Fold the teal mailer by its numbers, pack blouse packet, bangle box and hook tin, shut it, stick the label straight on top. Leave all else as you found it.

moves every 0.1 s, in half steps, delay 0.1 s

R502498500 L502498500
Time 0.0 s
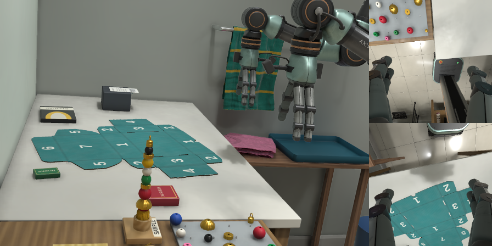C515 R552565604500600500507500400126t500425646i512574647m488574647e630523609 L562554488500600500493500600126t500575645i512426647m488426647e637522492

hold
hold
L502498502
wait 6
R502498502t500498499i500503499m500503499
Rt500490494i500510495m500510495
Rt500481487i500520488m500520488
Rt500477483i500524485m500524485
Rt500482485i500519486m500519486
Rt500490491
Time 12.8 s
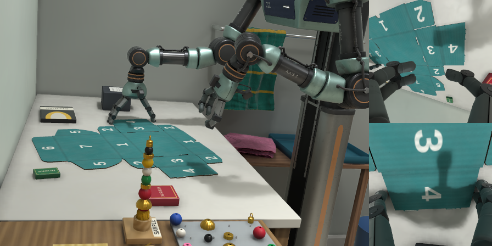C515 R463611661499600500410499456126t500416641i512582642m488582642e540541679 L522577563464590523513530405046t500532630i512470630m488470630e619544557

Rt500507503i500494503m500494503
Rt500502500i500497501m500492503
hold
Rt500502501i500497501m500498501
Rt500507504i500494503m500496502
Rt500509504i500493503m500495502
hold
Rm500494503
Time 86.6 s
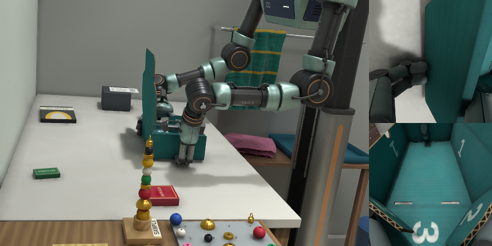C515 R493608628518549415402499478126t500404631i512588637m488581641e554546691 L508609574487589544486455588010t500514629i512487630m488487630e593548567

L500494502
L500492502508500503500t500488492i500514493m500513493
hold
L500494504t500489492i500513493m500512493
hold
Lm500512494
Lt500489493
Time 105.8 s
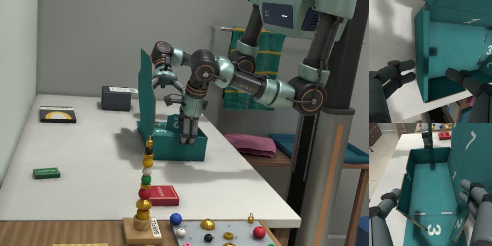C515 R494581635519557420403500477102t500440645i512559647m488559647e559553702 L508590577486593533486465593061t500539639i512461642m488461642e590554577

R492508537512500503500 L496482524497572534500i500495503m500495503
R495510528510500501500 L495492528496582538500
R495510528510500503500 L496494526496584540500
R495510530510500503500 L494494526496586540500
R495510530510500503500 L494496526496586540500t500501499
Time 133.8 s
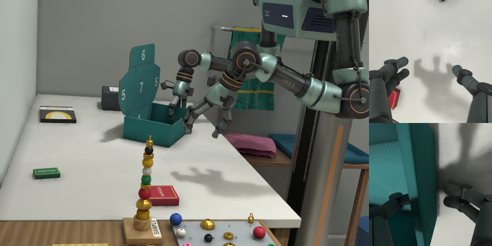C515 R501606663486596474529529591040t500471629i512528630m488528630e586553698 L521583558465592517586524546077t500548646i512454646m488454646e617551553

R510410497477498508500
R512412499475498508500
R510428499479498506500
R508448499485500505500
R504470498
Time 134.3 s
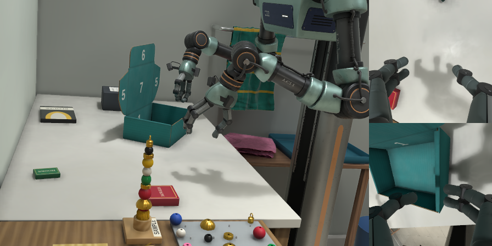C515 R503586662480588458526546585040t500471629i512528630m488528630e586548717 L521583558465592517586524546077t500548646i512454646m488454646e617551553

R502488498
R502498498498498500500
hold
R502500502500500500500
Rt500500501i500501501m500500501
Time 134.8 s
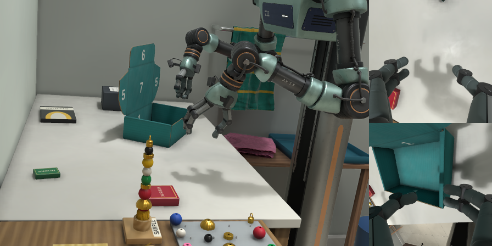C515 R503583662480587455526549584040t500471629i512528630m488528630e586546722 L521583558465592517586524546077t500548646i512454646m488454646e617551553

Rt500491506i500510506m500509506
Rt500467511i500534512m500534512
Rt500444503i500559504m500559504
Rt500443492i500560492m500560492
R500498500t500462487i500538488m500538488
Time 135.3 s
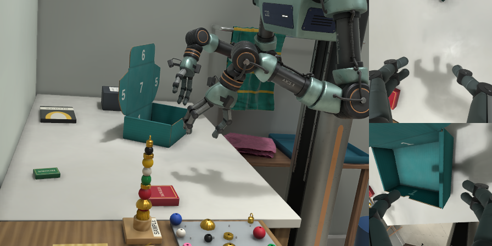C515 R503583662480587456526549584126t500428639i512573642m488573642e586546722 L521583558465592517586524546077t500548646i512454646m488454646e617551553

Rt500481490i500518490m500518490
Rt500491494i500507495m500507495
Ri500504497m500504497
R504498498500498502500
R507494495499486508500
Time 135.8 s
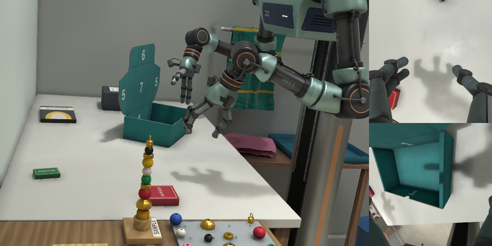C515 R503583662480587455526549584126t500398626i512602629m488602629e585547722 L521583558465592517586524546077t500548646i512454646m488454646e617551553

R511490489498472516500
R516486483496458524500
R518484480495448530500
R520484478495442532500
R520482478495440532500
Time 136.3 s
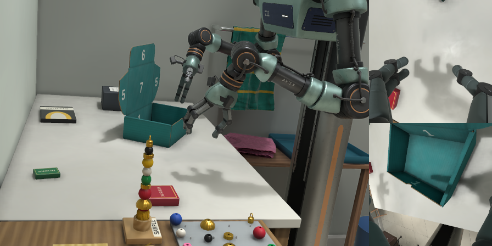C515 R506581658480582446487552584126t500398626i512602629m488602629e588545725 L521583558465592517586524546077t500548646i512454646m488454646e617551553

R518482478495440534500
R518482478495442534500
R520482476495440534500
R520482476495438534500
R518482476495440534500
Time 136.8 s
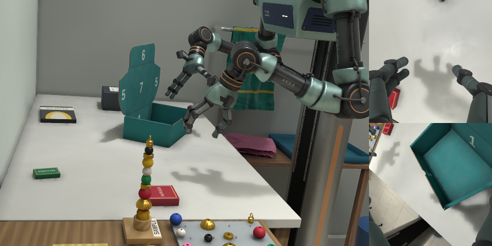C515 R512575651491574433426540555126t500398626i512602629m488602629e587544726 L521583558465592517586524546077t500548646i512454646m488454646e617551553

R516482475495442532500
R518482476495440532500
R518482476495440532500
R518482476495440534500
R518482476495442532500
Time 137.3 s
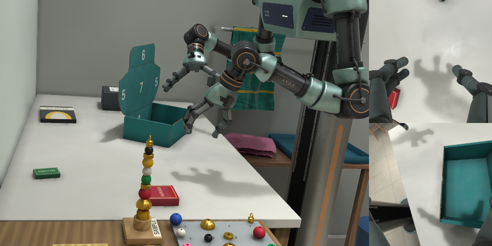C515 R517571644507570429401515505126t500398626i512602629m488602629e583549716 L521583558465592517586524546077t500548646i512454646m488454646e617551553

R516484479495450528500
R511488485498464520500
R507492493499480510500
hold
hold
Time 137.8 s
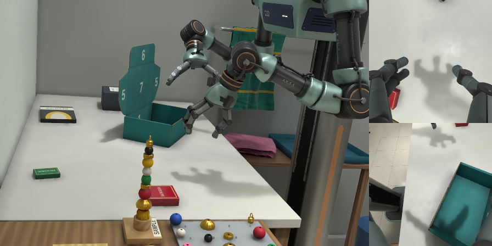C515 R519568640516571431403500477126t500398626i512602629m488602629e580552707 L521583557465592517586524546077t500548646i512454646m488454646e617551553

hold
hold
R502498500
R502490500e502490500 L502488500e500492502
R502476500e502476500 L502474500e500476502
R502466500e502466500 L502466500e500466502
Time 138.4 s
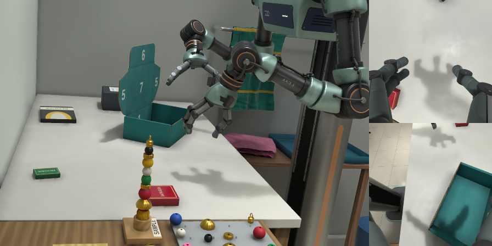C515 R519568641516571431403500477126t500398626i512602629m488602629e580552707 L521582558465592517586524546077t500548646i512454646m488454646e617550553

R502470500e502470500 L502470500e502470502
R502484500
hold
R502498500
hold
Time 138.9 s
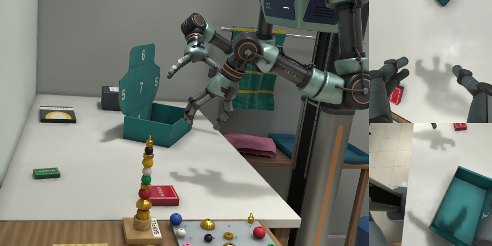C515 R519563640516571431403500477126t500398626i512602629m488602629e580546707 L521577558465592517586524546077t500548646i512454646m488454646e617545553

hold
hold
B501500505
B504501516
L502498500 B508502530
B512502542
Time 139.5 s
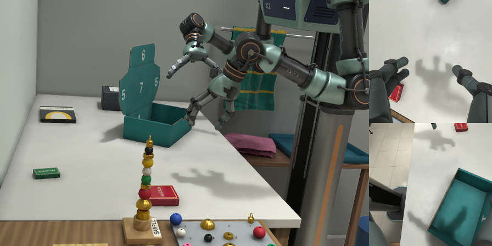C515 R518562637519571432404500473126t500398626i512602629m488602629e576546705 L523577554464592516584524549077t500548646i512454646m488454646e619545553

B514503553
B517503561
B518504569
R502498501 B519504573
B521505579
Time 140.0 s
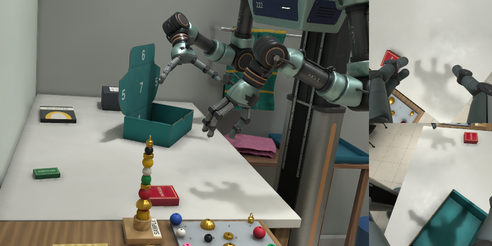C515 R512562615532571437411500454126t500398626i512602629m488602629e558546696 L533577535462592508572524565077t500548646i512454646m488454646e627545554

B521505578
B520505578
B519505575
B518504569
R505498503499500502500 B517503562
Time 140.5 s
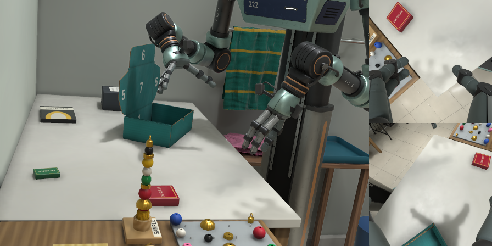C515 R511562585549571449427500431126t500398626i512602629m488602629e532546676 L554577514461592498551524583077t500548646i512454646m488454646e639545558

B514503552
B511502541
R500498503 B508502530
B504500516
hold
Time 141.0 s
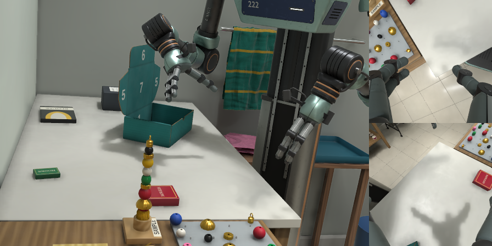C515 R515562568556571457439500421126t500398626i512602629m488602629e520546659 L569577505462592491537524590077t500548646i512454646m488454646e646545563

hold
hold
hold
hold
hold
